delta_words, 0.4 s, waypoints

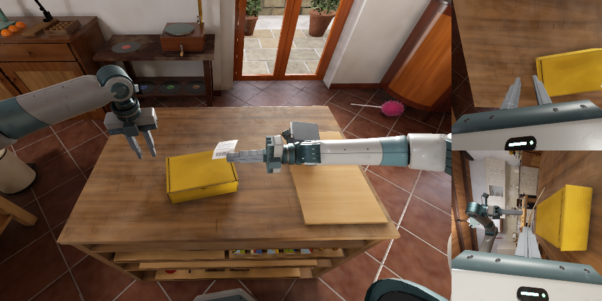R 15 527 427, -99 13 3, 13 99 -7, 0. L -266 525 445, 0 100 0, 98 0 20, 33. Base. Head -9 49. Camera 687, 0 75 66, 100 0 0

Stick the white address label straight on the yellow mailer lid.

R left 69 down 7 near 21 tipnear 5 ccw 20 tipleft 4 L right 0 tipaway 0 B500500500 E500500
